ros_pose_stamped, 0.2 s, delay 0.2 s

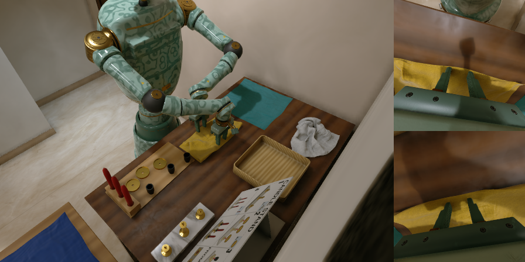R 517 0 14, -1 1 -100, -2 -100 -1, 38. L 389 0 14, 7 1 -100, -1 100 1, 38. Base. Camera 980 -650 897, -48 50 -72, 74 67 -2
right_pose: {position: {x: 0.5174, y: 0.0003, z: 0.0136}, orientation: {x: -1.000, y: 0.008, z: 0.007, w: 0.003}}
right_gripper: {position: 0.0378}
left_pose: {position: {x: 0.3888, y: 0.0001, z: 0.0139}, orientation: {x: -0.003, y: 0.999, z: 0.003, w: 0.033}}
left_gripper: {position: 0.0376}
base: {forward: 0.0000, left: 0.0000, turn_left: 0.000}

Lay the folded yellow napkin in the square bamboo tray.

right_pose: {position: {x: 0.5177, y: 0.0002, z: 0.0111}, orientation: {x: -1.000, y: 0.008, z: 0.008, w: 0.006}}
right_gripper: {position: 0.0328}
left_pose: {position: {x: 0.3890, y: 0.0003, z: 0.0122}, orientation: {x: -0.003, y: 0.999, z: 0.003, w: 0.033}}
left_gripper: {position: 0.0326}
